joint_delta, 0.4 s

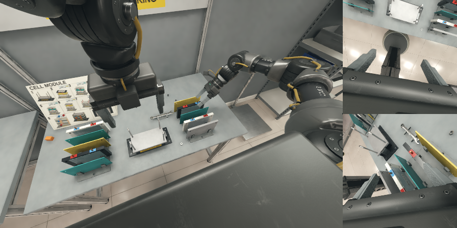R joints 73 58 -87 78 -61 34 57, 527 -355 1054, 0 69 -73, 83 -41 -39, 110. L joints 134 2 -87 119 -68 39 -144, 317 -10 1350, 0 0 -100, 0 -100 0, 110. Torso joints 915. Base. Camera 119 -26 1602, 55 -21 -81, -35 -94 0

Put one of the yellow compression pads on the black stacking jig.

R642374319425533497372500 L499500500501501499501500 T501 B500500500
